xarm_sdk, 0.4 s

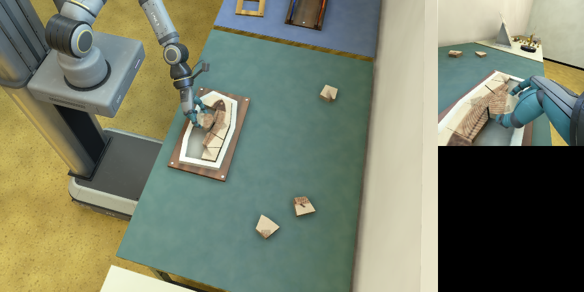R 451 -22 60, 55 -2 -83, -3 -100 0, 28, tips 13 12 104, 13 68 105, 5 38 52. Base. Camera 679 -626 1025, -13 47 -87, 96 27 0
arm.set_servo_cartesian([451.0, -22.3, 60.1, 179.7, -33.4, -1.4])
arm.set_gripper_position(299)
arm.move_thumb(13.2, 12.4, 104.4)
arm.move_index(13.4, 68.4, 105.5)
arm.move_middle(5.3, 38.2, 52.3)
base.move(0.0, 0.0, 0.0)

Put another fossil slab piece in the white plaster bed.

arm.set_servo_cartesian([450.4, -21.6, 55.8, 179.7, -33.3, -1.3])
arm.set_gripper_position(136)
arm.move_thumb(15.2, 32.4, 100.4)
arm.move_index(14.9, 48.5, 102.2)
base.move(0.1, -0.1, 0.0)
